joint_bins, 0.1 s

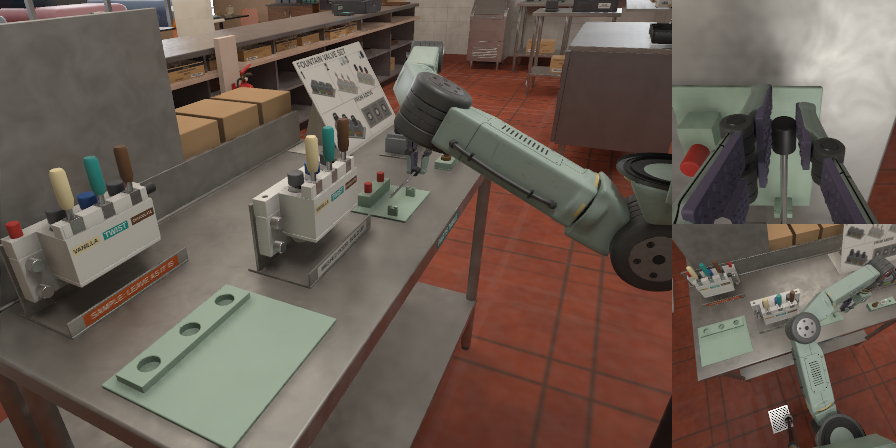R joints -14 115 92 81 66 96 -165, 717 -256 60, -1 9 -100, -99 -13 0, 16. Torso joints 617. Base. Camera 236 731 481, 53 -71 -47, -81 -58 -3

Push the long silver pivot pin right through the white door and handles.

126 129 127 127 127 130 130 15 128 128 128 128
